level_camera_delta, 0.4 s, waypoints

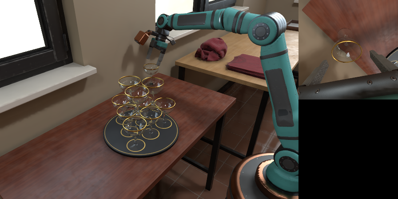R 18 518 1314, -33 92 -19, 50 0 -87, 110. Camera 1428, -1 52 86, 100 1 0

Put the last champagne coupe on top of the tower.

R480558491500500500500
